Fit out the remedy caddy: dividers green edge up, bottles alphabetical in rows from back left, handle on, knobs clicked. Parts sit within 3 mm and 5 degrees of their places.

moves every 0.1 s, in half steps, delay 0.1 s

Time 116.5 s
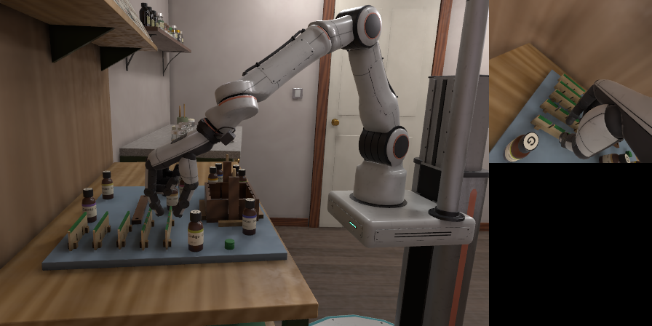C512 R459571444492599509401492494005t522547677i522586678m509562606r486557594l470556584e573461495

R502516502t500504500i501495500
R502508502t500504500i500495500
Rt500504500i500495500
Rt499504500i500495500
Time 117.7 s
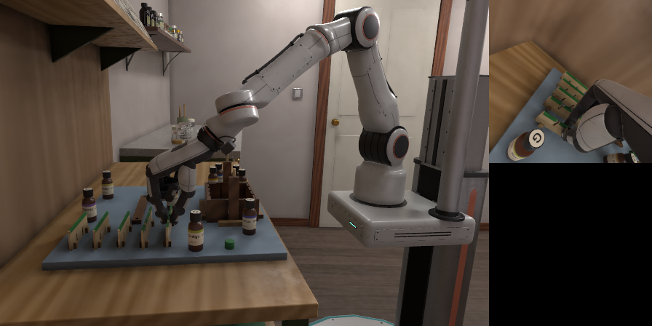C512 R459572444491599509401492494000t522556676i524575678m509562599r486557589l470556580e574460495

R517416523m500500496r500501496l500501497
R532420548502500500500m500500496r500501496l500501497
R545440570504500498500
R558466587504500498500m500500496r500501496l500501497
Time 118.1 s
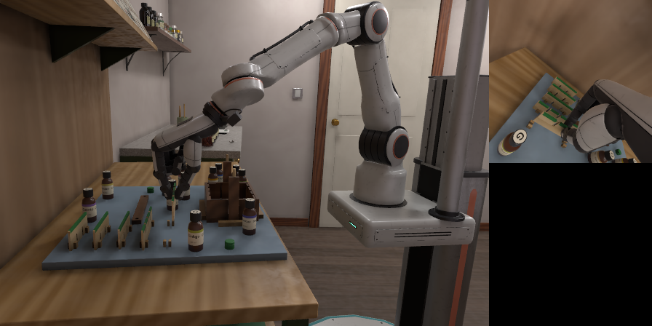C512 R463556450490599510401491493000t522556676i524575678m509562594r486558584l470558575e585454504

R563486599504500500500
R567498603506500500500m500501497r499502498l500501498
R567500603506500498500
R562502593506500498500m500502498r499502499
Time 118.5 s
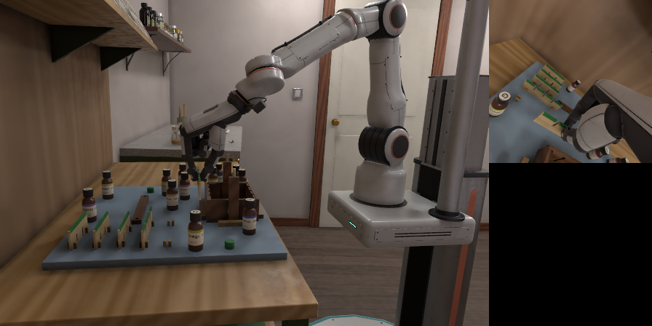C512 R477553471489599513401490493000t522556676i524575678m509562590r486559580l469559573e603450515

R554500583
R541502562504502498500
R526502539
R511508519
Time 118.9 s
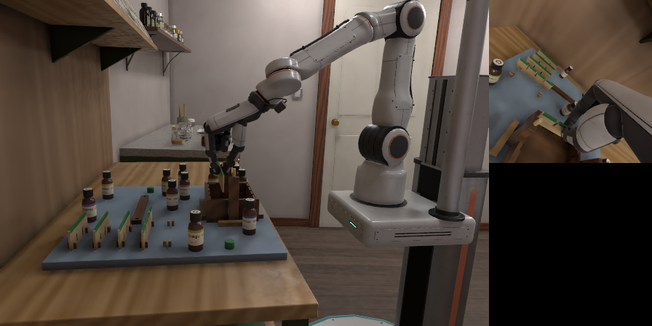C512 R487553487489598515401490493000t522556676i524575678m509564589r485560580l469559572e615450520

R504512506502500498500
hold
hold
hold
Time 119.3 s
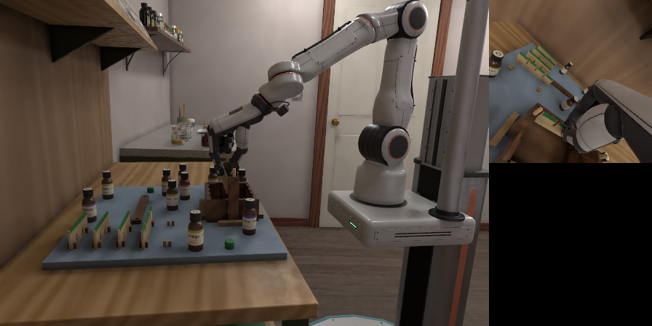C512 R488555488490598516401491493000t522556676i524575678m509564589r485560580l469559572e614450520

hold
hold
R500502500
hold
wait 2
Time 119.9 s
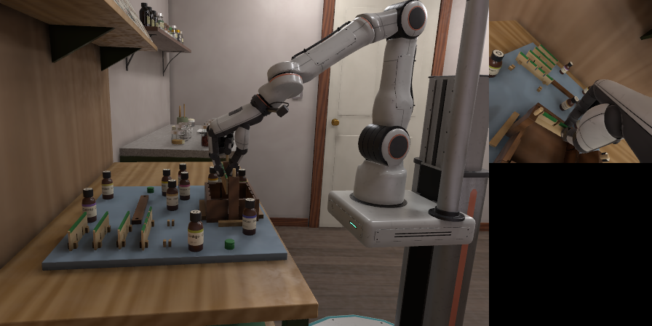C512 R488555488490598516401491493000t522556676i524575678m509564589r485560580l469559572e614450520

R500506502502502502500
R498512502506504504500
R500516500504504502500
R500514500t503515495r500501499
